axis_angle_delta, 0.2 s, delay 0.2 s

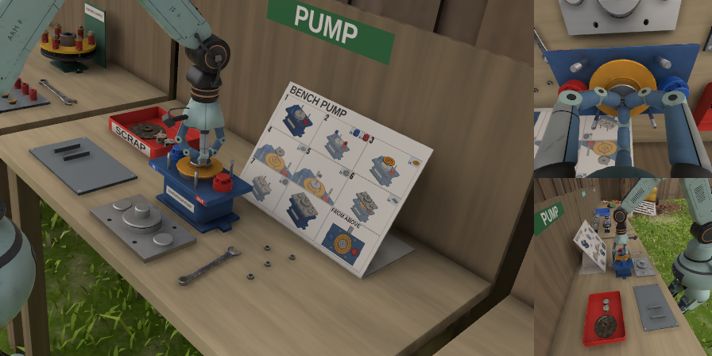R 451 -83 127, 1 -1 -100, 54 84 0, 8, tips 0 -13 132, 10 6 131, -9 7 132. Base. Camera -324 -1022 758, 64 60 -48, 73 -68 12

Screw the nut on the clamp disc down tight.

position: -0.2 0.1 0.0; rotation: 0.01 -0.01 -1.00 50.3; gripper: 0.5; thumb: 0.0 1.8 -1.4; index: -2.1 -1.3 -2.1; middle: 2.1 -1.6 -2.3
base: 0.0 0.0 0.0
